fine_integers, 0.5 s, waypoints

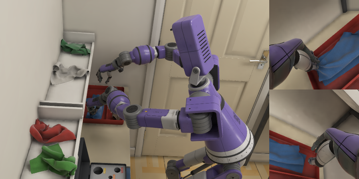R 638 -321 152, 10 0 -99, 99 0 10, 23, tips 15 27 124, 21 65 125, 4 66 125, -13 66 122. L 642 -120 57, 5 -5 -100, -100 0 -5, 0, tips 15 -41 125, 25 -49 125, 7 -46 125, -10 -43 56. Base. Camera 242 1267 1305, 10 -80 -59, -98 -19 9
63786,-32080,15212,21727,21640,1156,2315,1496,2740,12422,2058,6544,12539,385,6567,12492,-1266,6623,12155,64176,-11969,5673,22224,-22159,1208,0,1546,-4058,12517,2527,-4931,12543,736,-4599,12488,-997,-4340,5560,0,0,0

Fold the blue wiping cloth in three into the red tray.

63783,-32097,15224,21729,21637,1155,3432,1496,1840,12622,2158,7744,12839,385,7267,12692,-1266,6123,11955,64060,-11965,6251,22215,-22150,1181,0,1735,-6064,11737,2121,-3967,12175,546,-3889,12076,-996,-4346,5558,6,-15,1
